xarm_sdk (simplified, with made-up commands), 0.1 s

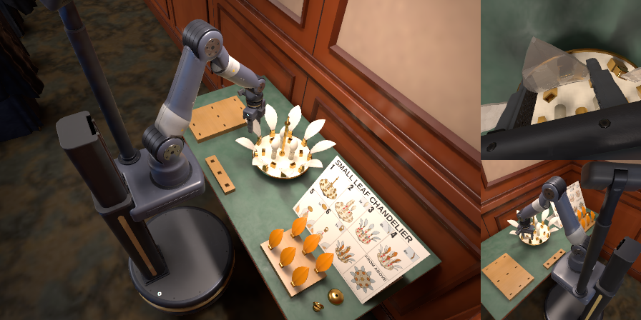R 476 71 131, 2 -5 -100, 87 49 -1, 55. Base. Camera -55 -752 1096, 31 55 -78, 88 -48 1
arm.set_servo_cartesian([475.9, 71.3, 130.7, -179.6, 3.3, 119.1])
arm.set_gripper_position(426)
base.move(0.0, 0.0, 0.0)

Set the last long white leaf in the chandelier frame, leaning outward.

arm.set_servo_cartesian([475.2, 71.5, 119.8, -179.7, 3.4, 119.1])
arm.set_gripper_position(233)
base.move(0.0, -0.1, 0.0)
